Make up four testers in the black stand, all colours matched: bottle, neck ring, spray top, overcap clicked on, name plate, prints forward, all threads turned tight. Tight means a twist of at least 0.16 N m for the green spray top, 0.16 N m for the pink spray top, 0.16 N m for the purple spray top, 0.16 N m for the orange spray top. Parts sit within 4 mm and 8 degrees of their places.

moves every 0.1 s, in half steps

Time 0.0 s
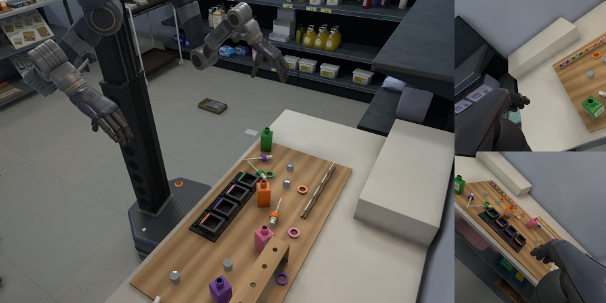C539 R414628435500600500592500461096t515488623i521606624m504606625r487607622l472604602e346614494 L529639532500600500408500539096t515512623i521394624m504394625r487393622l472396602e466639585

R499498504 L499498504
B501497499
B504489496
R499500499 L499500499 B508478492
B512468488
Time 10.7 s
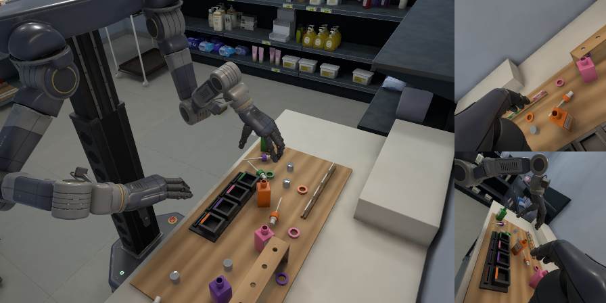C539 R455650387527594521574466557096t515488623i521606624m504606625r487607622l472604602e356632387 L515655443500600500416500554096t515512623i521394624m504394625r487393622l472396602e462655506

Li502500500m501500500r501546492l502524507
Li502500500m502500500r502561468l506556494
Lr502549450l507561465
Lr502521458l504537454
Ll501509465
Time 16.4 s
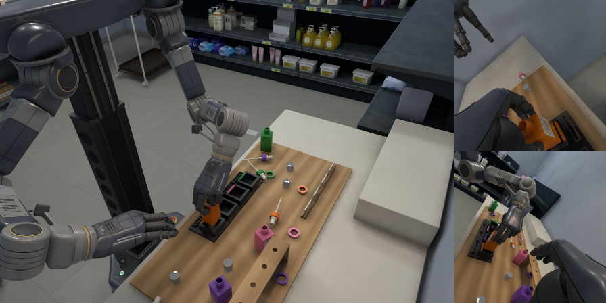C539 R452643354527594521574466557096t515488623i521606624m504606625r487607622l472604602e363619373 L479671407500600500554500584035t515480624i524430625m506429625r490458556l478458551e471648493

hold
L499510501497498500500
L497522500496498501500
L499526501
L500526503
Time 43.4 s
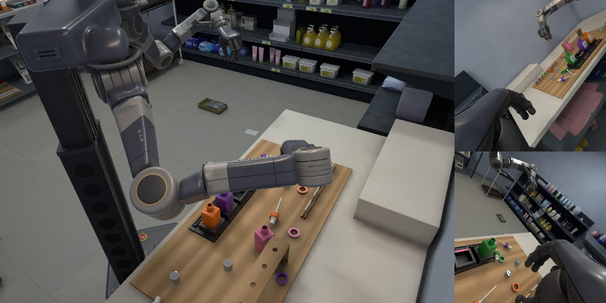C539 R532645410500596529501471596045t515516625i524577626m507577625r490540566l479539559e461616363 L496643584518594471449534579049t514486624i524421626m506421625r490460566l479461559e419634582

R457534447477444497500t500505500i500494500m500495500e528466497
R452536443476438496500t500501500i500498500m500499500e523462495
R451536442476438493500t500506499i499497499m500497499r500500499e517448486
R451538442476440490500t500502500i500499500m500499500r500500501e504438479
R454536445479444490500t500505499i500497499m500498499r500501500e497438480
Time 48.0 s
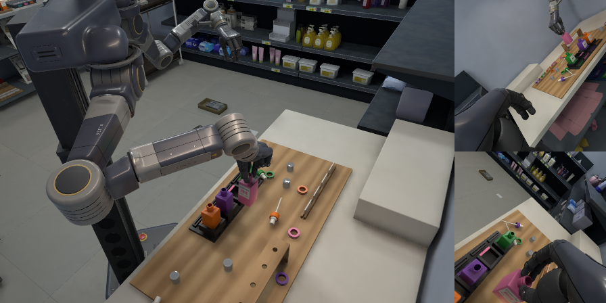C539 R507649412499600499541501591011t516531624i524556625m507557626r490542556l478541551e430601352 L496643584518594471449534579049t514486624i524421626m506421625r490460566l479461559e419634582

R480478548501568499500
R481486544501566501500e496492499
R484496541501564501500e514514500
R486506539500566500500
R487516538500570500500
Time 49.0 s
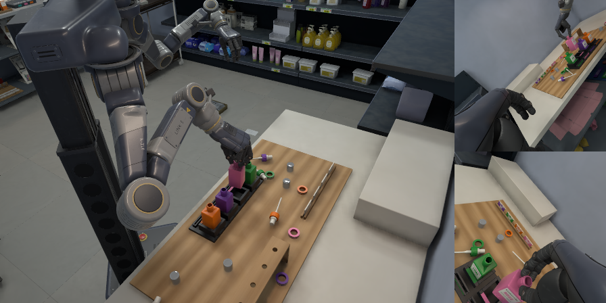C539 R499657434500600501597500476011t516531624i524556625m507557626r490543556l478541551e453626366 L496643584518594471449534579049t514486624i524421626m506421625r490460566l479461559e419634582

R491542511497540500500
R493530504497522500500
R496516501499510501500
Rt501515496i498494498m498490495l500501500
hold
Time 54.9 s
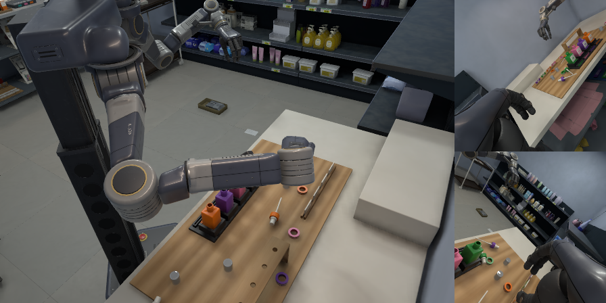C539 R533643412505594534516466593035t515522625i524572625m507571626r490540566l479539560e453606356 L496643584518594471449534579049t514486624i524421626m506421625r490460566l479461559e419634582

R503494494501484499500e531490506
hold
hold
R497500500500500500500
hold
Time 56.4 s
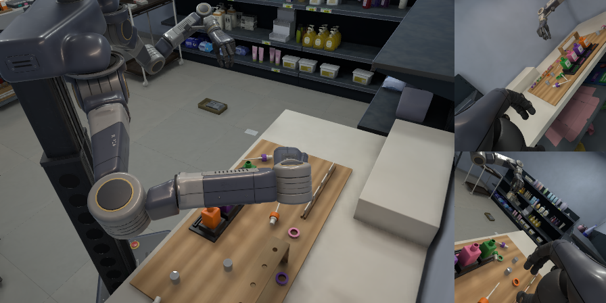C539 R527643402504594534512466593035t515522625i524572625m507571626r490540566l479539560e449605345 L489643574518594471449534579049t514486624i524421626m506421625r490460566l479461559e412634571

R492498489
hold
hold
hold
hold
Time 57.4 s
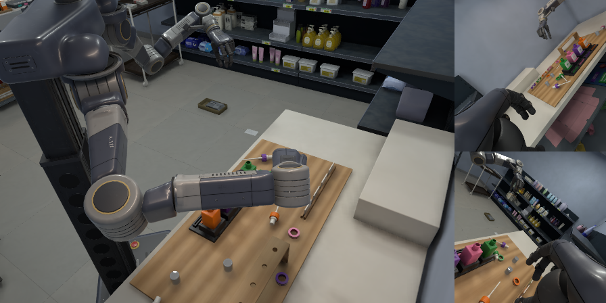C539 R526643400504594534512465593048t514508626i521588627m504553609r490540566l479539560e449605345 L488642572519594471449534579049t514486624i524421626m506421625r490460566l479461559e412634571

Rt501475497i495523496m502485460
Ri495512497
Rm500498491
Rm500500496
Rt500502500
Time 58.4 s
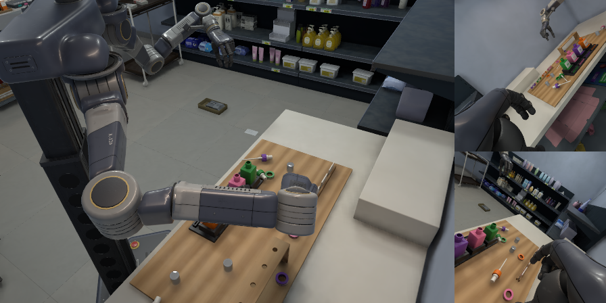C539 R528650381494596527534476591042t516509625i515587625m506544574r490540566l479539560e449602344 L488643573519594471449534579049t514486624i524421626m506421625r490460566l479461559e412634571

R508562405491534528500t500512500i500488500e523498506
R508572425494532528500t500504500i500494500
R506580443494532528500t500502500i500495500
R505592459497532528500t500502500i500496500
R503604466498534527500t499500500i500498500
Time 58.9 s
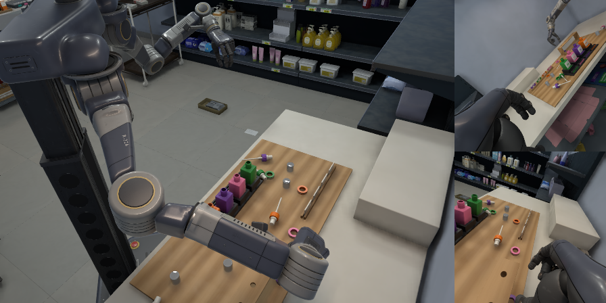C539 R530673364476593528565494576028t515517625i515576625m506544574r490540566l479539560e456606349 L488643573519594471449534579049t514486624i524421626m506421625r490460566l479461559e412634571

R500594477500528523500t500506499i500493499m500500499r500500499l500500499e542532534
R496568490500516511500t500502500i500497500m500499500r499500500l500500499
R497538497499506504500t500507499i500493499m500500498r500500499l500500498
R497514500499502501500t500498500i500503500m500500501r500500501l500500501
hold
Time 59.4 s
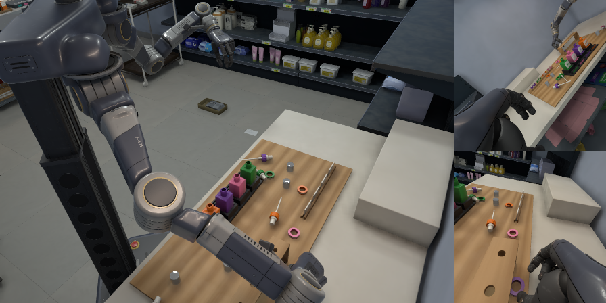C539 R529686361471591531574500568022t515521624i515573625m506544573r490540566l479539559e463613355 L488643572519594471449534579049t514486624i524421626m506421625r490460566l479461559e412634571

hold
hold
hold
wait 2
R497496503
hold
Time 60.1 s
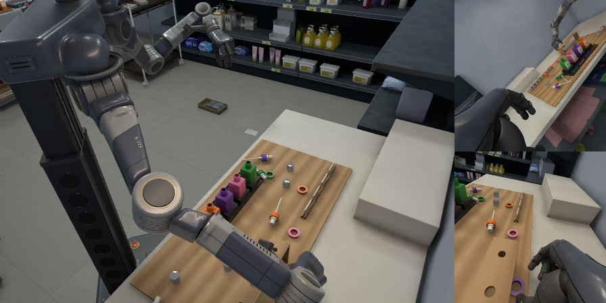C539 R529686362471591531574500568026t515518624i515575625m506544574r490540566l478539560e462613355 L488643572518594471449534579049t514486624i524421626m506421625r490460566l479461559e412634571

hold
hold
R491518506
R483538511501500499500
R483542514
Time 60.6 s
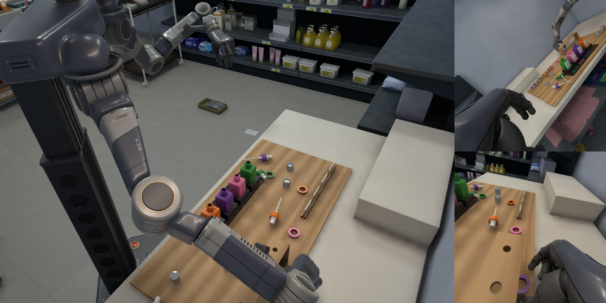C539 R527691363472591531574500568026t515518624i515575625m506544574r490540566l478539560e461615355 L488643573518594471449534579049t514486624i524421626m506421625r490460566l479461559e412634571

R486534511t500504500i500497500
R491518508t500505500
Ri500496500
R499502501t499504500
Rt499503500i499497500
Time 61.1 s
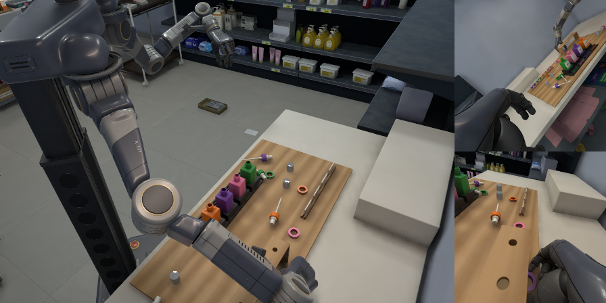C539 R526694364472591531574500568021t516522624i516572625m506544574r490540566l478539560e461617356 L488643573519594471449534579049t514486624i524421626m506421625r490460566l479461559e412634571

Rt499504500
Ri500497500
Rt499505500i500497501
Rt499505500i500497501
Rt499505500i500496500
Rt499503499
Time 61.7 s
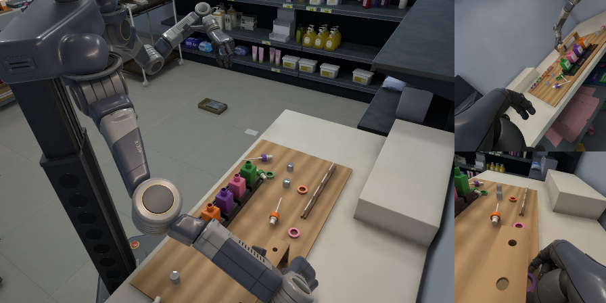C539 R526694364472591531574500568017t516524625i515568626m506544574r490540566l478539560e461617356 L488643573519594471449534579049t514486624i524421626m506421625r490460566l479461559e412634571

Rt499508498i501492498m500500498r500500498l500500498
Rt500514496i502487496m500500497r500500497l501500497
Rt500516496i502485496m500500497
R497496500m500500497r500500497l501501497
R504474493m500500497r500500497
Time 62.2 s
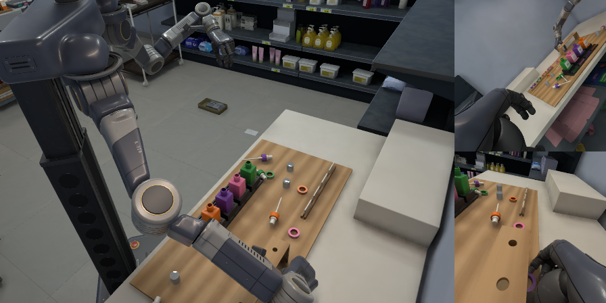C539 R526694364471591531574500568015t516525624i515567625m506544570r490540562l479539556e461617356 L488643573518594471449534579049t514486624i524421626m506421625r490460566l479461559e412634571

R511446483t500513497i501489497m500500497l501500498
R511420486t501508498i501493498m500500497r500500497l500500498e496456476
R506402492t501507499i501494499m500500497l500500498e482448467
R500390494m500500497r500501498e475446466
R497386500m500501498l500501499e473446470
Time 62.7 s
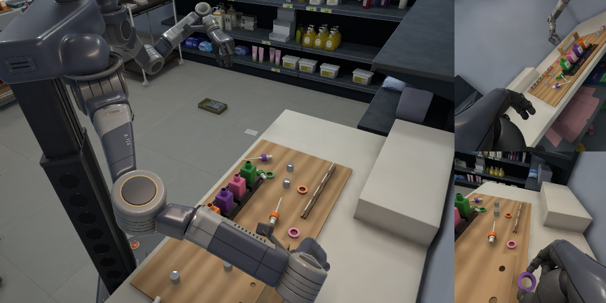C539 R529669361472591531574500568016t516525624i515568626m506544566r490540559l479540553e457606349 L488643572519594471449534579049t514486624i524421626m506421625r490460566l479461559e412634571

R493394510500498500500t500506499e478448474
R489406517500494500500t500508498i501491498r500501499l500501499
R480428531501488501500t500509498i501490498m500500499r500501498l500501499
R471450545503484500500t501511497i501489497m500500498
R461474561501478499500t501512497i501487496r499501498l500501499
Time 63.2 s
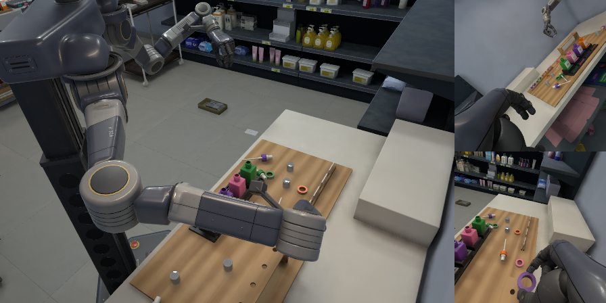C539 R524649369469591528566500575016t516525624i515567625m506545564r490542557l478541552e450596343 L488643572518594471449534579049t514486624i524421626m506421625r490460566l479461559e412634571

R453492575500474500500t501511498i501489497e482494493
R447512586501470501500t501513497i502488497r500501499e489502497
R441526594501466501500t501514497i502487497e492512500
R440532599500464500500t501513497i502489497e497520503
R440532599500464500500t501514497i502487497e506522506
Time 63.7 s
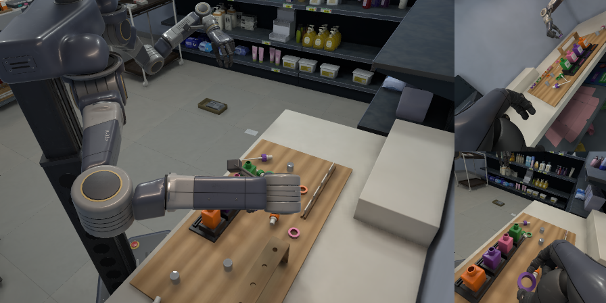C539 R508654393462591517540500592016t516525624i515567625m506545563r490543556l478542551e446597342 L488643573518594471449534579049t514486624i524421626m506421625r490460566l479461559e412634571

R438532597503464500500t501515496i502486496e514522509
R438532597503464500500e518520510
R440530596500466500500e528520514
R444528589500470500500e534520517
R457528565500478500500e528516514
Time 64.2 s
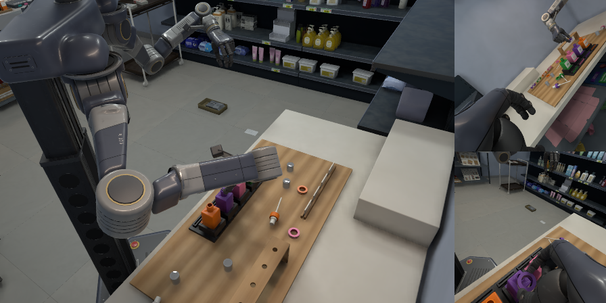C539 R493662416458591505511500599015t516526624i515567625m506545563r490543556l478542551e452603346 L488643573519594471449534579049t514486624i524421626m506421625r490460566l479461559e412634571

R474524537501486499500
R487514515t500512497i502488497
Rt500507498i501492498
R499500499500500500500t500506499i501494499
Rm500500501r500500501l501499501
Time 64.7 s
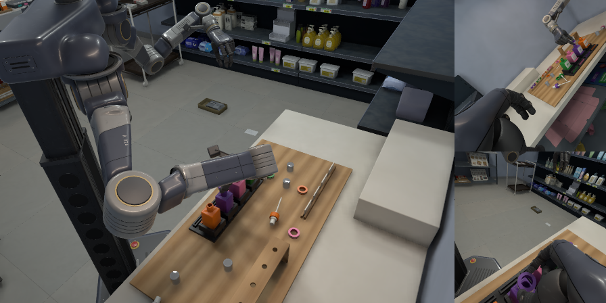C539 R489666421458591502504499600016t516525624i515567625m506545563r490543556l478542551e454605347 L488642573519594471449534579049t514486624i524421626m506421625r490460566l479461559e412634571

R500502500
R500514500m500500502
R499528499499500501500
R497532500
R497530500
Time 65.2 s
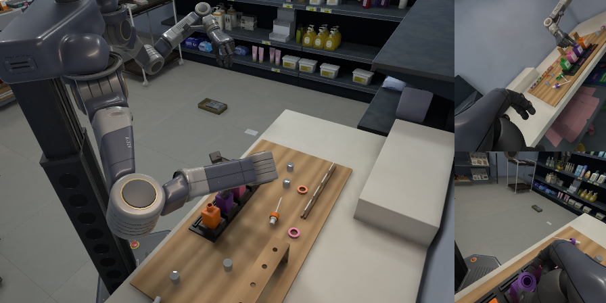C539 R489672421457590502505500600016t516525624i515568626m506545565r490543557l479541552e455608348 L488643573519594471449534579049t514486624i524421626m506421625r490460566l479461559e412634571

R499518499
hold
hold
Rt500505499i501495499r500500501
Rt500502500i500498500r500500501
Rt500499500i500501500r500500499
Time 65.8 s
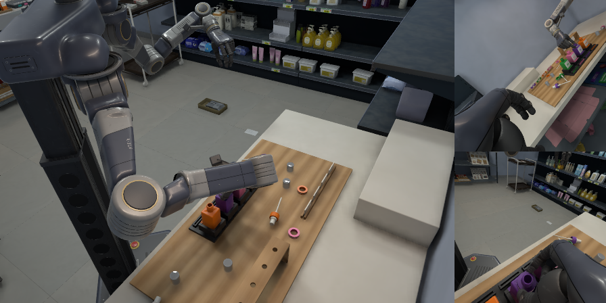C539 R489674421457590502504500600016t516525624i515568626m506545565r490543558l479541552e454609349 L488643573519594471449534579049t514486624i524421626m506421625r490460566l479461559e412634571

Rt500498500i500502500r500500499
Rt500497500i500503500
Rt500496500i500504500
Ri500505500m500499504r500499504l500500502
Rt499498500i500503500m500500506l500499503
Rm500499507
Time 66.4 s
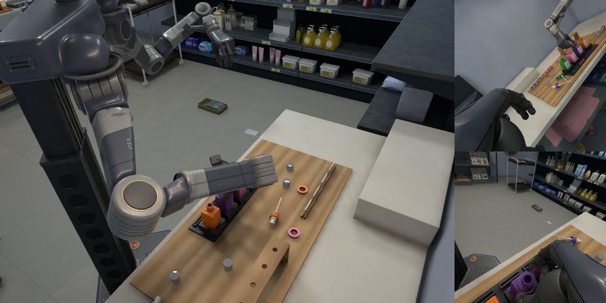C539 R490674421457590502504500600024t516520625i515574626m506544569r491542560l479541554e454609349 L488643573519594471449534579049t514486624i524421626m506421625r490460566l479461559e412634571

Rr499500502l501498503
R500496500m500500503r499500502l501498503
R507472496501500499500e504484496
R520446489504502493500r500500502l500500502e500474492
R545436469511504483500m500500501r500500502e487478487
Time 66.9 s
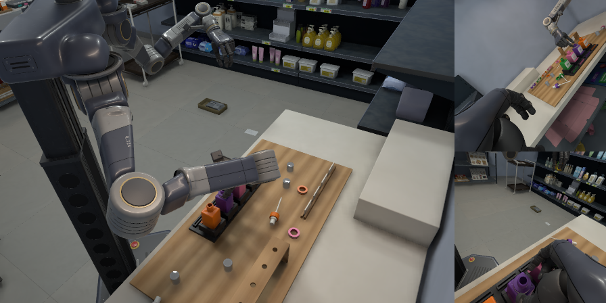C539 R492668420459591503505499600025t515519625i515574626m506544574r490541563l479538558e454606348 L488643573519594471449534579049t514486624i524421626m506421625r490460566l479461559e412634571

R565434450519506473500e477492489
R577434438521508468500r500500501l500500501e473498490
R580436436521512465500r500499501e479500493
R578438437521512465500e489504497
R574442441520512469500r500499501e496508501
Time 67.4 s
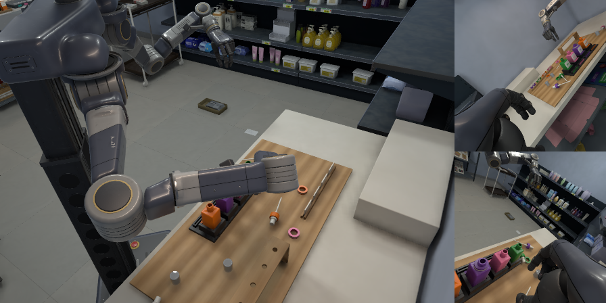C539 R515650406489596525510476597025t515519625i515574626m506544574r490541565l478538559e448605345 L488643572519594471449534579049t514486624i524421626m506421625r490460566l479461559e412634571

R558454454516512476500e501504501
R541468468510508482500
R520484483506504489500
hold
hold
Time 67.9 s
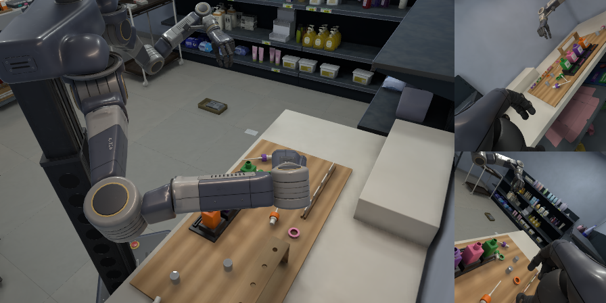C539 R525643399504594534512466593025t515519625i515574626m506544574r490540566l478539559e448606345 L488643572518594471449534579049t514486624i524421626m506421625r490460566l479461559e412634571

hold
hold
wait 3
B500501497
B500502489
B500505479
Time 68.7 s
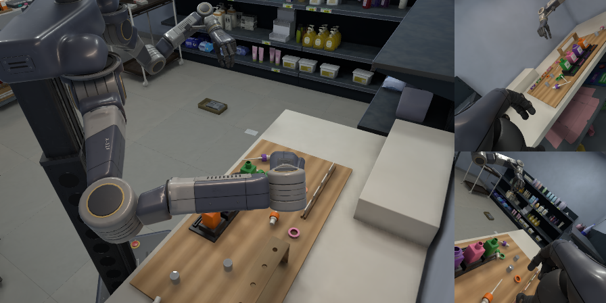C539 R524643397505594534514466593025t515519625i515574626m506544574r490540566l478539559e446606345 L490643571518594471451534580049t514486624i524421626m506421625r490460566l479461559e413634571

B500509468
B500512457
B501513447
B501515440
B501517433
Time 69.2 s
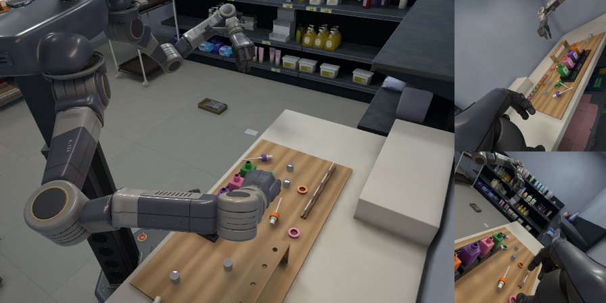C539 R508643380511594532532466589025t515519625i515574626m506544574r490540566l478539559e425606344 L509643558512594468467534588049t514486624i524421626m506421625r490460566l479461559e431634572

B501518428
B502519425
B502520423
B502520423
B501519425
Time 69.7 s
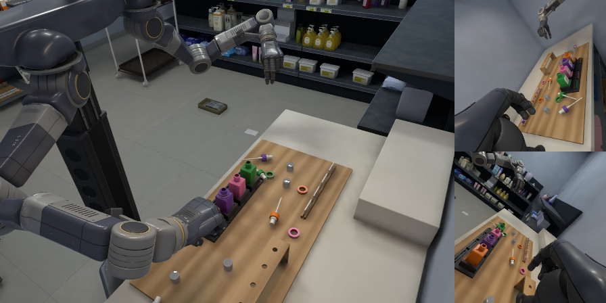C539 R480643361520594528556466576025t515519625i515574626m506544574r490540566l478539559e390606350 L532643531502594466494534594049t514486624i524421626m506421625r490460566l479461559e461634567

B501518429
R497500500 B501517434
B501515441
B501513449
B501511458
